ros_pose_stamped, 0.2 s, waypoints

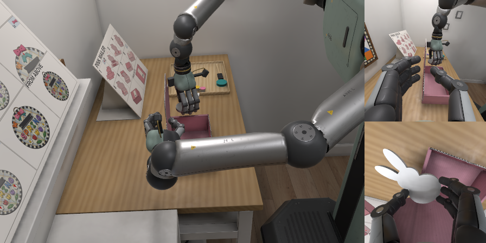R 603 -112 138, -1 -1 -100, -40 92 0, 66, tips 0 -44 145, 23 36 146, 0 40 146, -23 30 146. L 660 165 269, 3 -99 -11, -100 -3 0, 20, tips 0 20 145, 23 -18 146, 0 -18 146, -23 -17 146. Base. Camera 573 989 890, 3 -80 -60, -100 0 -6
right_pose: {position: {x: 0.6030, y: -0.1120, z: 0.1378}, orientation: {x: 0.204, y: -0.979, z: 0.003, w: 0.006}}
right_gripper: {position: 0.0663}
right_thumb: {thumb_x: 0.0000, thumb_y: -0.0439, thumb_z: 0.1447}
right_index: {index_x: 0.0230, index_y: 0.0363, index_z: 0.1462}
right_middle: {middle_x: 0.0000, middle_y: 0.0402, middle_z: 0.1464}
right_ring: {ring_x: -0.0230, ring_y: 0.0304, ring_z: 0.1460}
left_pose: {position: {x: 0.6599, y: 0.1646, z: 0.2692}, orientation: {x: 0.533, y: -0.520, z: 0.478, w: 0.466}}
left_gripper: {position: 0.0200}
left_thumb: {thumb_x: 0.0000, thumb_y: 0.0198, thumb_z: 0.1450}
left_index: {index_x: 0.0230, index_y: -0.0183, index_z: 0.1464}
left_middle: {middle_x: 0.0000, middle_y: -0.0179, middle_z: 0.1464}
left_ring: {ring_x: -0.0230, ring_y: -0.0174, ring_z: 0.1465}
base: {forward: 0.0000, left: 0.0000, turn_left: 0.000}

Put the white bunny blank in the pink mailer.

right_pose: {position: {x: 0.6046, y: -0.0637, z: 0.1360}, orientation: {x: 0.225, y: -0.974, z: 0.002, w: 0.002}}
right_gripper: {position: 0.0516}
right_thumb: {thumb_x: 0.0000, thumb_y: -0.0342, thumb_z: 0.1440}
right_index: {index_x: 0.0230, index_y: 0.0301, index_z: 0.1454}
right_middle: {middle_x: 0.0000, middle_y: 0.0350, middle_z: 0.1459}
right_ring: {ring_x: -0.0230, ring_y: 0.0257, ring_z: 0.1453}
left_pose: {position: {x: 0.6599, y: 0.1646, z: 0.2691}, orientation: {x: 0.533, y: -0.520, z: 0.478, w: 0.466}}
left_gripper: {position: 0.0204}
left_thumb: {thumb_x: 0.0000, thumb_y: 0.0200, thumb_z: 0.1449}
left_index: {index_x: 0.0230, index_y: -0.0185, index_z: 0.1468}
left_middle: {middle_x: 0.0000, middle_y: -0.0182, middle_z: 0.1465}
left_ring: {ring_x: -0.0230, ring_y: -0.0177, ring_z: 0.1466}
